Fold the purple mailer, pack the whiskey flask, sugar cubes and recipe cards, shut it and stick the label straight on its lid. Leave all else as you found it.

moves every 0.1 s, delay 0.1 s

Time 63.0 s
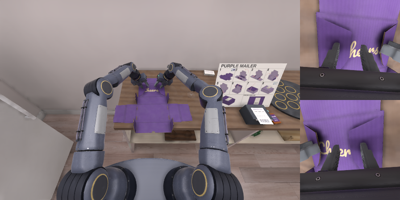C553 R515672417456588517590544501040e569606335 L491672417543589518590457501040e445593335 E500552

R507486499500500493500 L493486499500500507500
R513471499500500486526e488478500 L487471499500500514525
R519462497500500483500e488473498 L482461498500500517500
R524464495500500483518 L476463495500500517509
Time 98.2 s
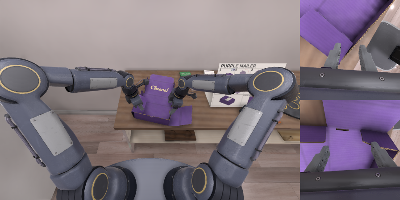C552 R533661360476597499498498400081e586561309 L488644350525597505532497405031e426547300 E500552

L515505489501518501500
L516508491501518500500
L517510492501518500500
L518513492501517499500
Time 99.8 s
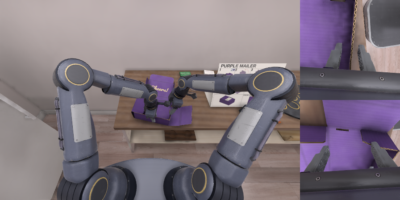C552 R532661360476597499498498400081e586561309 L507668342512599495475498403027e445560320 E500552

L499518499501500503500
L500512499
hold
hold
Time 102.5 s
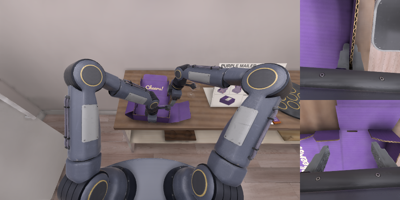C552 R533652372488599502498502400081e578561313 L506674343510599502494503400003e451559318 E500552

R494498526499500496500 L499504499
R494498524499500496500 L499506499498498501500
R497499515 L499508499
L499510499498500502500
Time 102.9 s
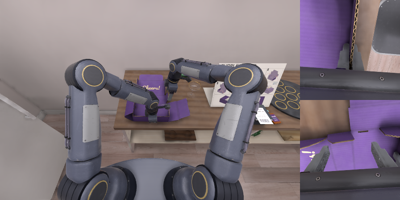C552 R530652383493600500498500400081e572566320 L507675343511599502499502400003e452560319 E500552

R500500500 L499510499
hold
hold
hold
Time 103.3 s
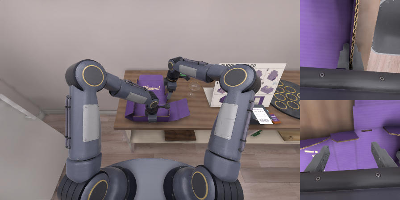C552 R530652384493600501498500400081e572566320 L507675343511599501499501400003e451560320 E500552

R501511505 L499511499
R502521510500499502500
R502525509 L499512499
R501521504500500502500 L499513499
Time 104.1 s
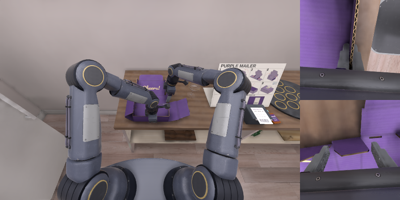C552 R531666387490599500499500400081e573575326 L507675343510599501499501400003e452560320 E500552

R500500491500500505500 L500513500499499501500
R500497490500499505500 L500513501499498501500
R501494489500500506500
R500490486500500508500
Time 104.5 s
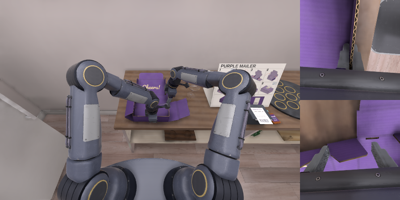C552 R531666384483598501499501400082e578573323 L507675344510599500500500400003e452561320 E500552

R501490483499500509500
R501492482498499508500
R500495489499499505500
hold
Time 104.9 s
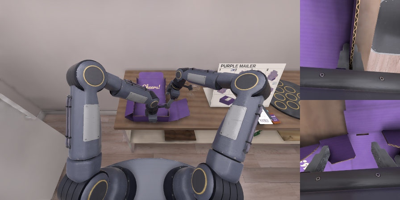C552 R531662378472596501499500400081e585571319 L507675344510599500500500400003e452561321 E500552

R500499499
hold
R501497500
R505484502500499497500 L500512501500499498500
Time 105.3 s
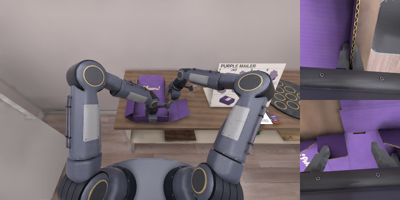C552 R531662378471596501499500400081e585571318 L507675344510599500500500400003e452561320 E500552

R509471503500497495496 L501512501500499495500
R507474504501492495500 L501511500500499492500
R502487505502486496491 L501510500500499491500
R499496505502482496500 L501509499500500491500
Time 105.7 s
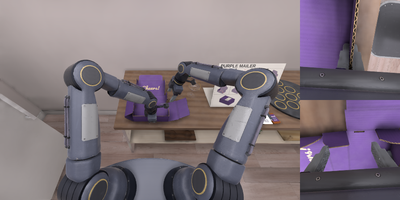C552 R533653379477597499511502401081e583567317 L507676344517599500500500400003e448562321 E500552

R499499505502481497487e497510508 L501508499500500490500
R498500505502480497500e497511509 L501508499500500489500
R498501505502480497482 L500507499499500490500
R497500505501480498500 L499507499499500492500
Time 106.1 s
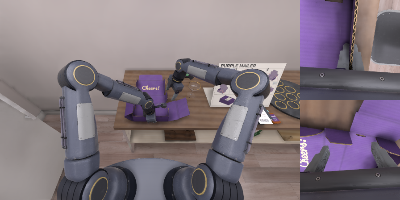C552 R533653382482598496538503408069e581571320 L508676343525597501500501400003e443562321 E500552

R500499497499507501500 L500499499500500500500
hold
L500500499
hold
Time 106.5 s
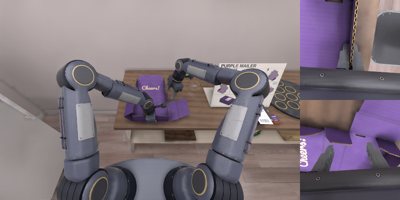C552 R533653381481598496533503406063e581570319 L508676343526597501500501400003e443562320 E500552

hold
hold
R499500501501492499496 L500501499
R499500504501484498493 L500502499
R498500505501481498500 L500503499
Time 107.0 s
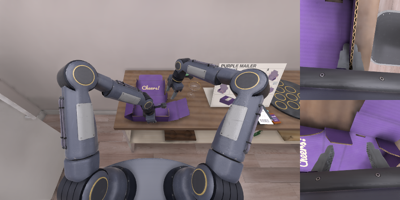C552 R533653381482598496539503408063e580571320 L508676343526597501500501400003e443562321 E500552

R498500505501481498489 L500504499
R497500505501481498500
R497500505500480499496e494513510
R498500505500481499500e494514510
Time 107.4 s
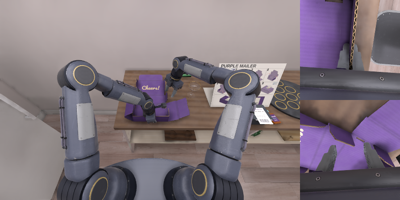C552 R532653384487599492563502422049e577574323 L508676343526597501500501400003e444562321 E500552

R499501506500481499496
R498500505500481499500
R498500505500481499497
R498500505500481499500
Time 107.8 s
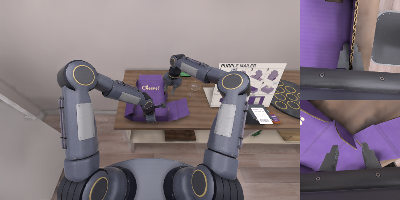C552 R532653386490599489582502442042e574578326 L508676343526597501500501400003e444562321 E500552

R498500505499481499496
R498500505499481499500
R498500505499481500496
R499500505499481500500
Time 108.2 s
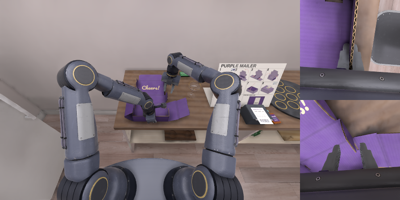C552 R531653389495599486594500467034e570582329 L508676343526597501500501400003e444562321 E500552

R498500505498482500497
R498502504498483500500
R499505504497486500500
R499509503496490500500
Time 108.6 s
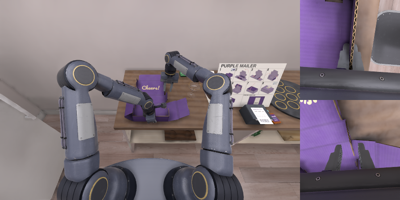C552 R530654391499598482600500492031e564586332 L508676343526597501500501400003e444562321 E500552

R498513502494493500496
R499518500493497500500
R499520499493499500492
R499524496495500500500
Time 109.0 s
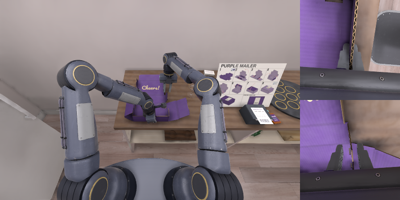C552 R530660392500596473600500500020e558595336 L508676343526597501500501400003e444562321 E500552

R498524494497500500500
R499516494
R500506497
hold
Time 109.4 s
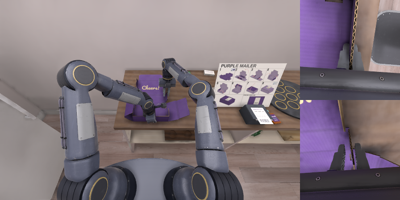C552 R529668390500595469600500500019e557599336 L508676343526597501500501400003e444562321 E500552

R501499499500500500482
hold
hold
hold
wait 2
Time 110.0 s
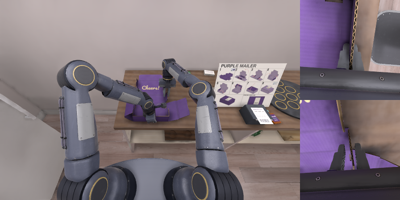C552 R530668390500595469600500500019e557599336 L508676343526597501500501400003e444562321 E500552

hold
hold
hold
hold
R500499499502500500500
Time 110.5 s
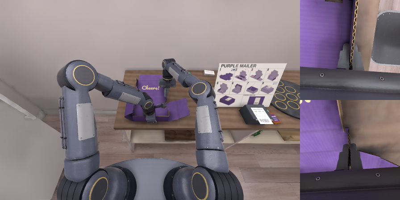C552 R529668390500595469600500500002e557599336 L508676343526597501500501400003e444562321 E500552

R500497497508500500500e520486496
R500496495514500500500
R500495493518500500500
R500495492518500500500
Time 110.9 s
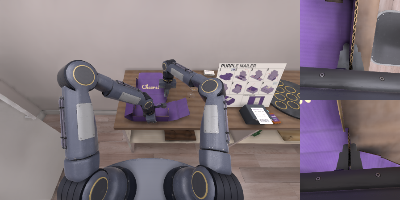C552 R529666389500599486600500500003e568589332 L508676343526597501500501400003e444562321 E500552

R500495492518500500500
R500496491517500500500
R500496490517499500500
R500497490517499499500e512476483
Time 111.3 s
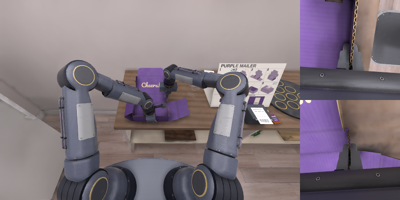C552 R529665386500599513600500499002e577576324 L508676343526597501500501400003e444562321 E500552

R500497490517500499500e508478484
R500498489517500500500
R500499489517500500500
R500499489517499500500
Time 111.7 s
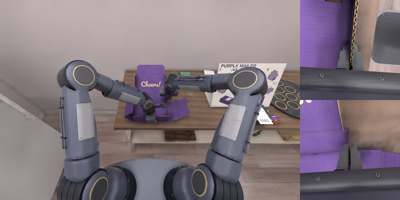C552 R529664383500592539600500499003e578566317 L508676343526597501499501400003e443562321 E500552

R500500489516499499500
R500501488516500499500
R500503488516500499500
R500504488516500499500
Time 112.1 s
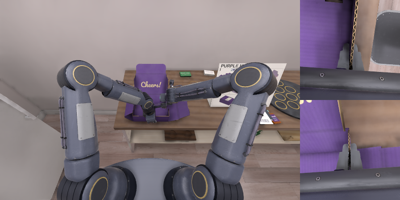C552 R530663379501579561600500499003e576561315 L508676343526597501499501400003e443562321 E500552

R500505489516500499500
R500505489515500500500
R500506490515499500500
R499506491515499500500
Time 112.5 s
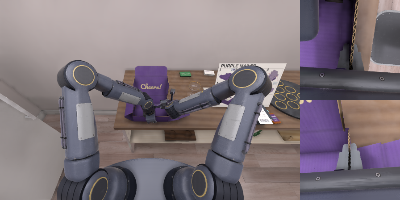C552 R530664376500561579600500500003e579568319 L508676343526597501499501400003e443562321 E500552

R498505493509500500500
R498504497502500500500
hold
hold
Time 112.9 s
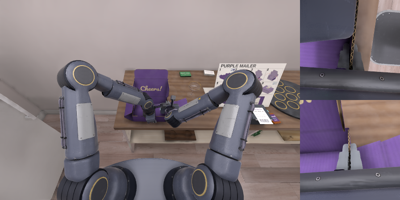C552 R530665374500553585600500499002e579573322 L508676343526597501499501400003e443562321 E500552

R499504497501500499500
R499505495503500499500
R499506494504500500500
R499506494503499500500
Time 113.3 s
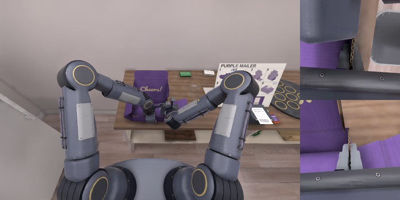C552 R530665374501547588600500499002e578576324 L508676343526597501499501400003e443562321 E500552

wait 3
R499506496500500500500 L500503500500499500511
L500501500500499500523
L500499500
L499494500
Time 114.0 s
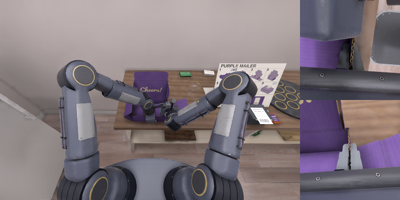C552 R530665373500546589600500499002e578577324 L508676343526597501499501400003e443562321 E500552

L493475500
L486456499
L482449500500498500500
L480453500499497500504
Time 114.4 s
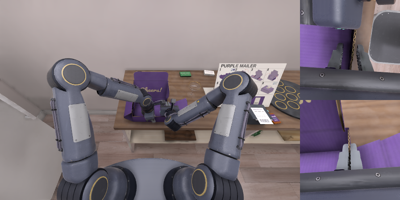C552 R530665373500547588600500500002e578577324 L504664343526597501500501400026e435555313 E500552

L477462501499493500500
L474470502499489500503
L471479502498486500500
L470483503498485500504
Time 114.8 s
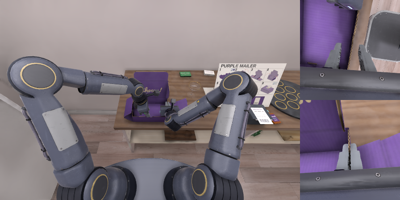C552 R529665373500547588600500500002e578577324 L495649344526597503512500401033e427548302 E500552

L469485503498484500500
L470485503498484500503
L471487504498483500500
L472490505498483500504
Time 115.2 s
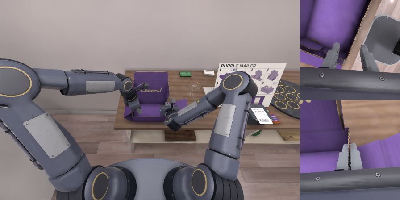C552 R530665373500547588600500500002e578577324 L482643346525597506534497406040e422544293 E500552

L475493506498483499500
L477495507498482499504
L480497508498482498500
L481500509498482498503
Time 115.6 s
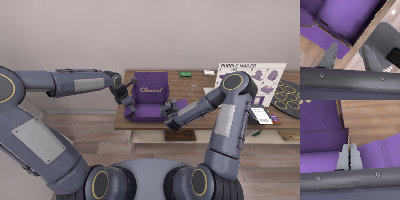C552 R530665373500547588600500500002e579577324 L472640349524597509557494418048e420542288 E500552

L482501509498482498500
L482502509498482498504
L482502509498482498500
L482502509498481498504
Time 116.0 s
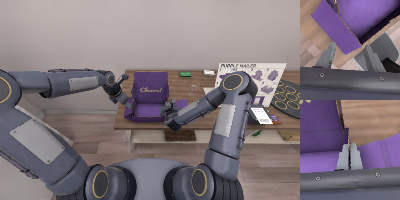C552 R530665373500547588600500500002e579577324 L464641353524596513576489436055e419542287 E500552

L483501509498481498500
L483501509498482497504
L482501509498482497500
L483502509498482497503
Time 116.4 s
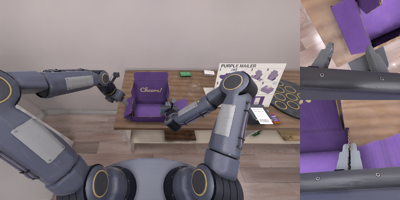C552 R530665373500547588600500500002e579577324 L457642357524596516590484459063e418542287 E500552

L484504509499483497500
L486507509499484497500
L489512509499485496500
L493517509500487496500
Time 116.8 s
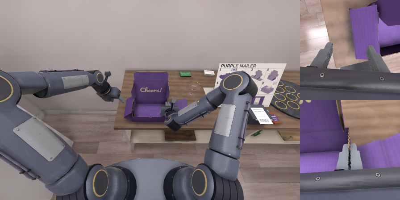C552 R530665373500547588600500500002e579577324 L450644361524595520596479482066e417543289 E500552

L496522509501488497500
L497523508501490497503
L499515504501494498500
L499505501
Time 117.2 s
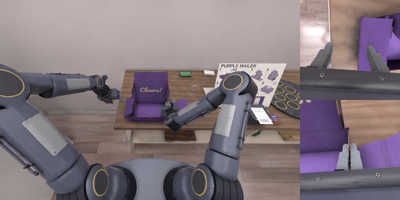C552 R530665373500547588600500500002e579577324 L449653365526594524597474497066e416547294 E500552

hold
hold
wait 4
L501499499
hold
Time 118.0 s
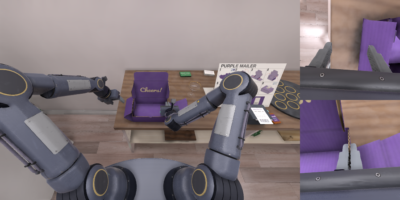C552 R530665373500547588600500500002e579577324 L449653365525593525597474497069e417546294 E500552

hold
hold
L509496499502499496513
L517492497504499493527
L520491496504498491500
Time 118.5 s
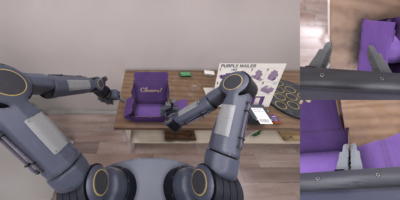C552 R530665373500547588600500500002e579577324 L451652365528592527596471498069e416546293 E500552

L520493497504498491500
L520500498504498491500
L520507498504498491500
L519513498503498492500
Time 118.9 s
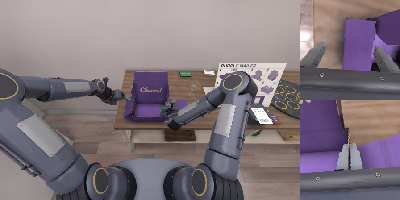C552 R530665373500547588600500500002e579577324 L459651364539586533591460498096e412548292 E500552

L518515499503499492500
L517519499503499493500
L515521499503499494500
L516513498502499496500
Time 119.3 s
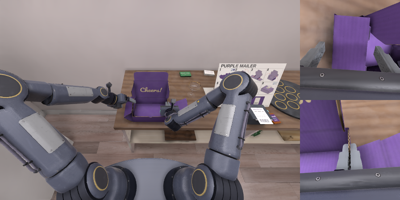C552 R530665373500547588600500500002e579577324 L466658364547580537587450498096e407555299 E500552

L515503499502499498495
L513494499502499499500
L510493499501499499486
L509493499500500499500
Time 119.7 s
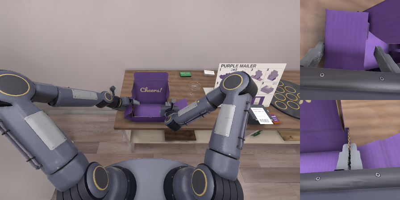C552 R530665373500547588600500500002e579577324 L472659363549578540585448498091e408556300 E500552

L509495499500500500487
L509497499500500501500
L509499499500500503487
L509502499500501505500
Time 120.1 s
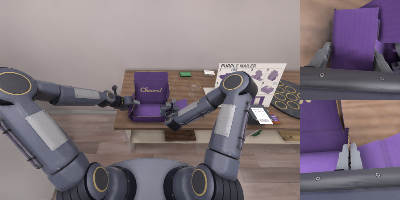C552 R530665373500547588600500500002e579577324 L475658363548578540586448499068e413553301 E500552

L512503498501502506500
L509503498501501504500
hold
L505503498501501499495
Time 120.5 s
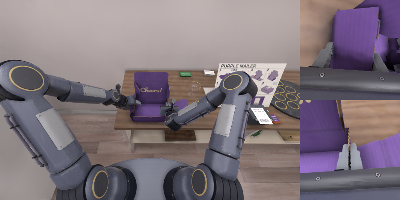C552 R530665373500547588600500499002e579577324 L476658364541582539590456499062e422549302 E500552

hold
hold
hold
L503500498501501496517
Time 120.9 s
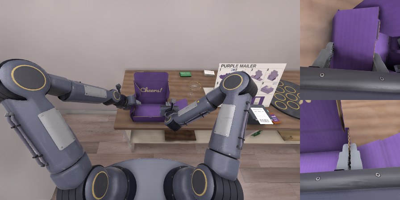C552 R530665373500547588600500499002e579577324 L476658364541582539590456499062e422549302 E500552

L501498497501501493533
L497498498501501492500
L493500498501501493539
L490505499
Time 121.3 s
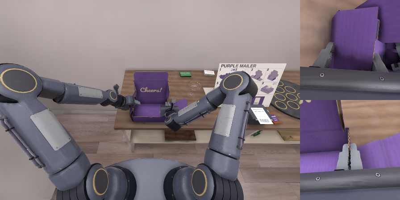C552 R529665373500547588600500500002e579577324 L475658363547579539586449499073e413553300 E500552

L485507499501500499500
L479496500500500502500
L474481500499501503480
L475473500499501502500
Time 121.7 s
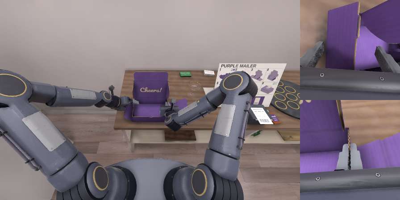C552 R529665373500547588600500500002e579577324 L466656363547579539587450498100e408553296 E500552

L480475500499501502462
L486487500
L493499500
L497504499
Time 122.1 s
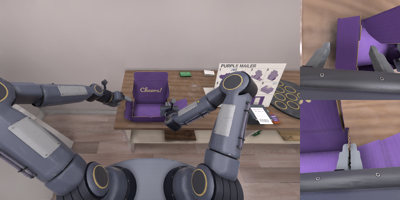C552 R530665373500547588600500500002e579577324 L460650364546581538587451498063e407550290 E500552

hold
hold
hold
L495490499500500501496
L488484498500500502500
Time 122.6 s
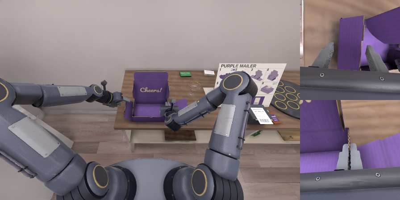C552 R530665373500547588600500500002e579577324 L460651363546581538587451498062e407550289 E500552

L481491499500499503500
L479506499500500503500
L485520500500500503500
L494526500499500502500
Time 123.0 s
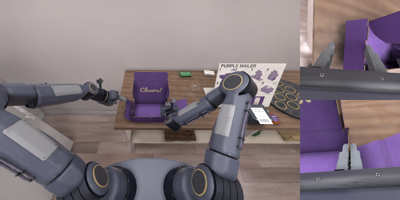C552 R530665373500547588600500500002e579577324 L452649363542582538589455498058e406549288 E500552

L509521499500499500500
L520512499501499499500
L524507498502499498497
L523508499502499498495
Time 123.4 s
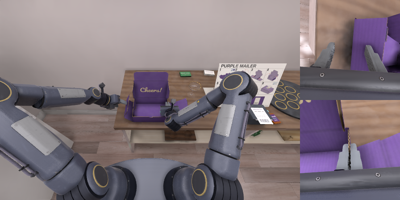C552 R530665373500547588600500500002e579577324 L457657363542582539589455499058e406552294 E500552

L525509499
L528507499501500502500
L529506498500500506500
L526504498500500508500
